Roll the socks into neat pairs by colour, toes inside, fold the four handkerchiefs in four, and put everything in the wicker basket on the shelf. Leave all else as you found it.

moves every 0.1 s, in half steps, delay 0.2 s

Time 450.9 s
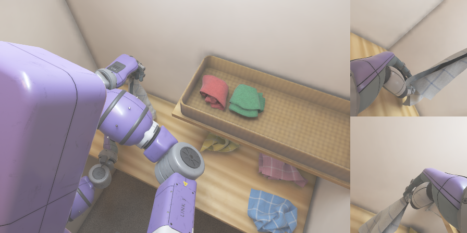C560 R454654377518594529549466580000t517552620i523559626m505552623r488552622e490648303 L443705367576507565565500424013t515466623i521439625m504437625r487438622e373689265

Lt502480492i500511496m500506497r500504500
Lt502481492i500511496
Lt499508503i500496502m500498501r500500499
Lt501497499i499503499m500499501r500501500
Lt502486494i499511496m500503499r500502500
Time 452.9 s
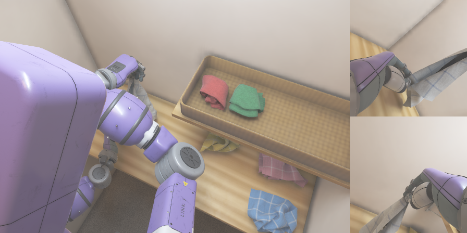C560 R454654377518594529549466580000t517552620i523559626m505552623r488552622e490648303 L443705367576507565565500424000t514446618i523443626m504445624r487448622e373689265

L467488503497514506500
L467488503496514505500
L469488502496512505500
L473490501498510504500
L485494502499506503500
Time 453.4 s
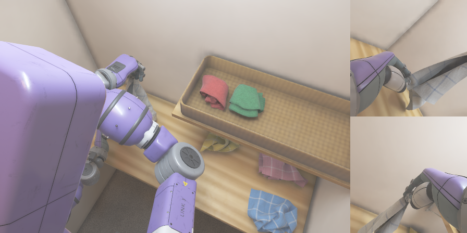C560 R454654377518594529549466580000t517552620i523559626m505552623r488552622e490648303 L436703367582512556557500418000t514446618i521442626m504445625r487449622e361685266

hold
L500500500
hold
hold
hold
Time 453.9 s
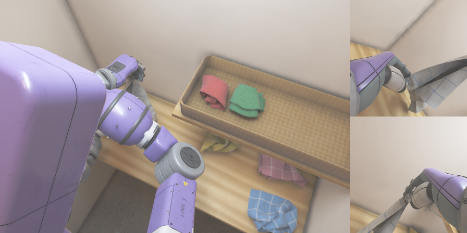C560 R454654377518594529549466580000t517552620i523559626m505552623r488552622e490648303 L433702367584514553554500416000t514446618i521442626m505445624r487449622e358684267

L499500498m500512494
hold
Li498528486
Lr500501500
hold
